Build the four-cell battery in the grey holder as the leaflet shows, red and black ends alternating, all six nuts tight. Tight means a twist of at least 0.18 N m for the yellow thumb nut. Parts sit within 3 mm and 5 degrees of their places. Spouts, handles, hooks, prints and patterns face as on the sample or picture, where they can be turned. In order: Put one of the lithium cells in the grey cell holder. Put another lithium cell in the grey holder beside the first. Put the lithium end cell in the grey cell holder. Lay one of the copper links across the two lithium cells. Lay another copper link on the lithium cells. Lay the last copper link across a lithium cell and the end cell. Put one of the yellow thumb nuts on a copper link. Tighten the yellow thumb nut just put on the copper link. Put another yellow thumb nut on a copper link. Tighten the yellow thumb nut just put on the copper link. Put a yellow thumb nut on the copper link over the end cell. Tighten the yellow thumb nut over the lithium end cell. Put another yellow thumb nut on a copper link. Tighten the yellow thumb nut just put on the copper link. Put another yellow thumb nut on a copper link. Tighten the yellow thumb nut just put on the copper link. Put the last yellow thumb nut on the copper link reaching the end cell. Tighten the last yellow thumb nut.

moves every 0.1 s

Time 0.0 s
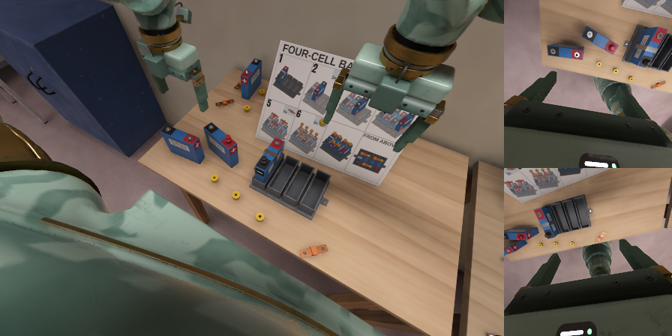C559 R551572313500600499586500449110e602512262 L464587351500600499586500449110e404507319

hold
L499499500500499500500
L494499503501494500500
L485500507502486500500
R500499499 L476502511502477500500e485512491
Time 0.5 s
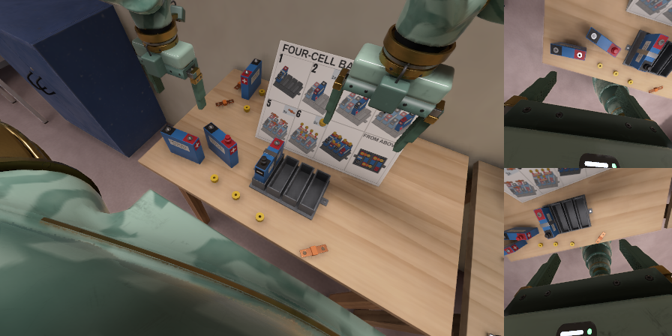C559 R551572313500600499586500449110e602512262 L461587352500600501591501458110e402507318

L470504513502469500500e480518488
L467508513502463499500e478523486
L467513512502459499500e478529486
L470518509501456499500e481535488
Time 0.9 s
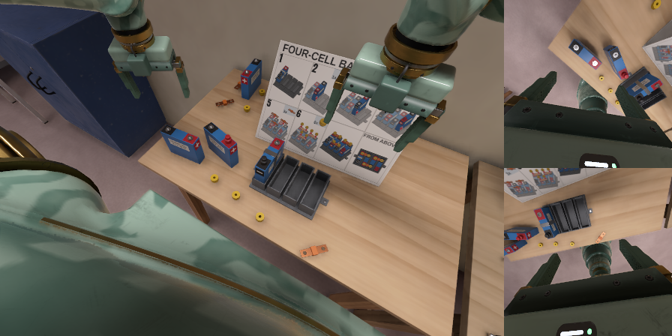C559 R551572313500600499586500449110e602512262 L448591358500600504600499509110e393518312

L476523506500456498500e486538490
L485527504499458498500e493540495
L495528504498461499500
L504526503498466500500
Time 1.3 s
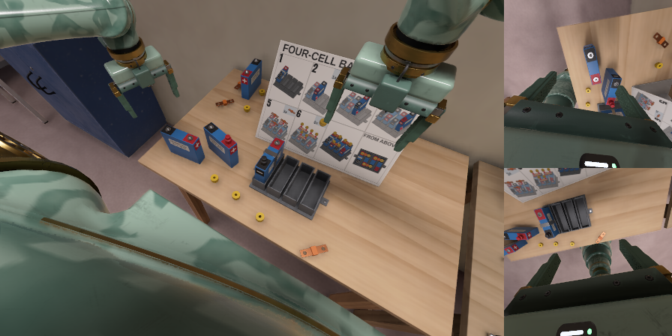C559 R551572313500600499586500449110e602512262 L441601361501600502575498566110e389534310

R500501499 L509525501498472500500e508534507
L512519502499477501500e509525507
L512513502499483501500e509518507
L509508501500489500500
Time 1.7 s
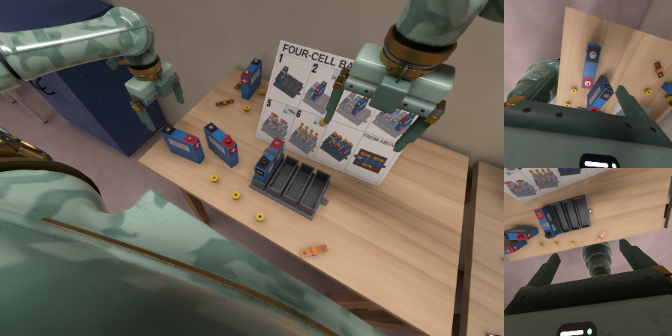C559 R551572313500600499586500449110e602512262 L445610362500600500547500588110e393547313

L505503501500495500500
L501501500
hold
hold
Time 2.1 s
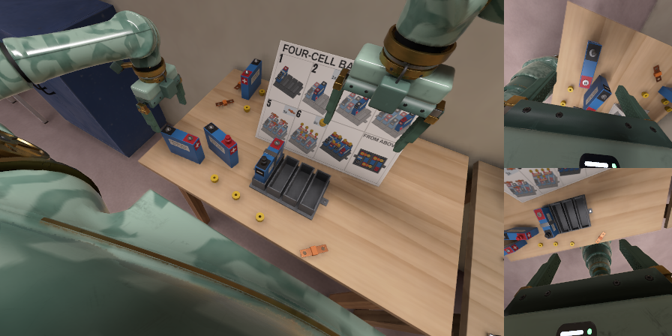C559 R551572313500600499586500449110e602512262 L447611362500600500543500590110e394549313

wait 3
L500499499
hold
hold
L500511500500500500462
L500525500
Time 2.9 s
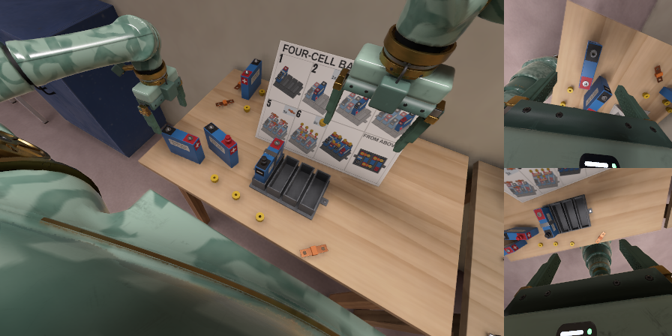C558 R551572313500600499586500449110e602512262 L447615362500600500543500590092e394549313

L500539501
L501547501
L501544500501500500500
L500535499
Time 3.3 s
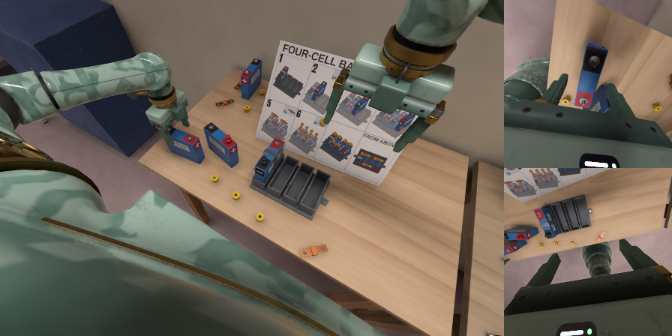C559 R551572313500600499586500449110e602512262 L447633363500600500543500590072e397559313

L499527499
L500520500
L500511500
L500504499
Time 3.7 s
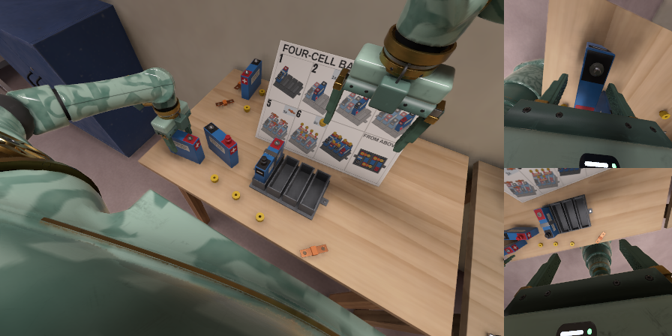C559 R551572313500600499586500449110e602512262 L447640363500600500543500590072e399564312

hold
L500499499500500501460
L500499500500500501460
L500499500500500500460
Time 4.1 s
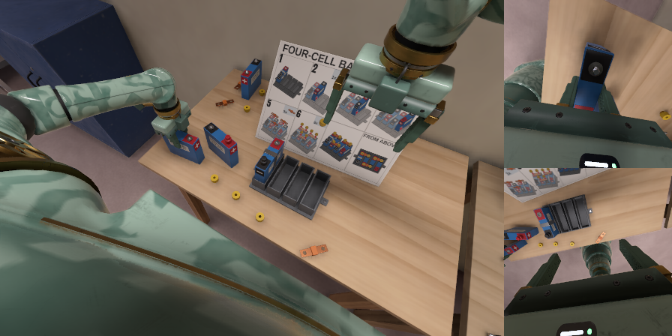C559 R551572313500600499586500449110e602512262 L447640363499600500543500590034e399564312

L500500500500500500490
L500500500500500500490
L500500499500500499490
hold
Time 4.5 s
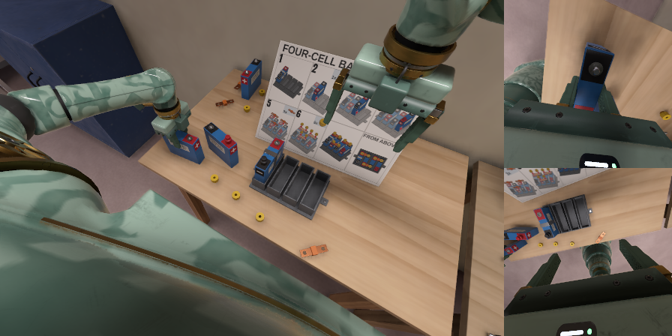C558 R551572313500600499586500449110e602512262 L447640363500600500543500590034e399564312

hold
L500500500
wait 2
R508506493500503500460 L500489499
R518514485500507500460 L502477499
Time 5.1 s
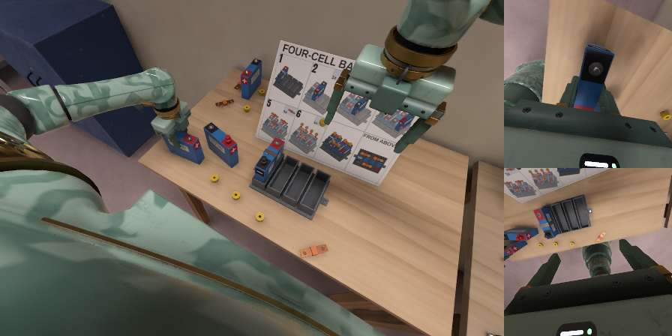C559 R552573311500600499585500448105e604512261 L447639362500600499543501590034e399564312

R531522474500511500460 L510462496501504500500
R541529467501515500476 L521453490501509500500
R545533463501516500500 L532447484500513500500
R547534461500517500500 L538447480500517500500
